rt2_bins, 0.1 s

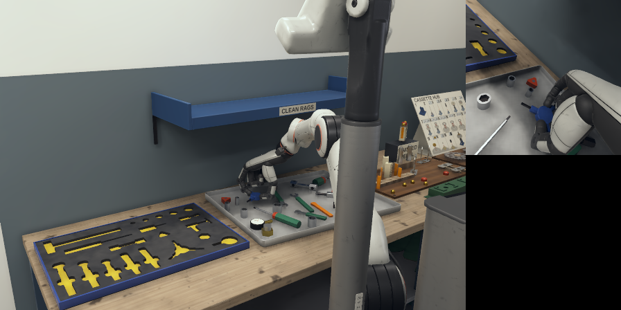R 769 -112 841, -4 13 -99, 85 52 3, 18, tips 24 39 155, 24 93 156, 9 63 90, -14 59 80, -31 59 73. Base. Camera -508 545 1436, 87 -39 -29, -41 -91 -1

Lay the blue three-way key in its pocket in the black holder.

0 126 131 131 128 128 128 250 128 128 128 128 128 128 128 128 128 128 128 128 128 128 128 128 128 128
